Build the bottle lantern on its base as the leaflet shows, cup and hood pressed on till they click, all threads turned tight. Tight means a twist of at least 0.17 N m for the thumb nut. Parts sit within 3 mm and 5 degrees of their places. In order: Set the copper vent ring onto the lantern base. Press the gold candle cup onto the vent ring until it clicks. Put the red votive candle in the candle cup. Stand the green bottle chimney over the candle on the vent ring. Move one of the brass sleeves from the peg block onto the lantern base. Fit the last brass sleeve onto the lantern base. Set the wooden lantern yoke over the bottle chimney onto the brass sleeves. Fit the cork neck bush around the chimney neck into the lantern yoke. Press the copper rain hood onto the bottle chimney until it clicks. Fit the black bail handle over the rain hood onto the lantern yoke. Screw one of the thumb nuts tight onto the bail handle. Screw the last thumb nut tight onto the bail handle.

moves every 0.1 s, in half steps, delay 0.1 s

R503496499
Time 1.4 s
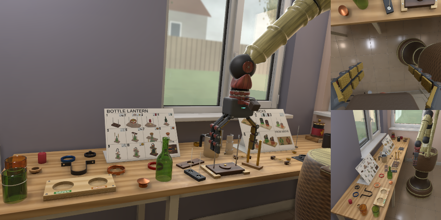C509 R560560434501600500595499532132e640424444

B500502500
B500507500
B501514500
B501521500
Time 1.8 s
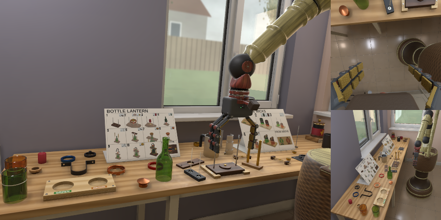C509 R559559434501600500595500532132e639424444

B501528500
B501535499
B502541499
B502545499
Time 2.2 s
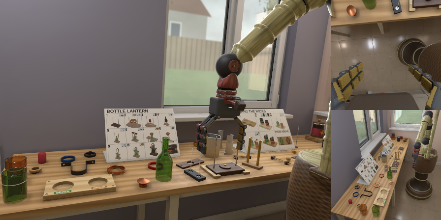C509 R544560430501600500595499531132e624425440

B502549500
B503553500
B503556499
B503557499
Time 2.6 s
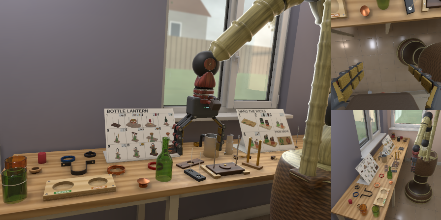C509 R527560425501600500595499531132e609425436

B502557499
B502556499
B502555499
B502552500
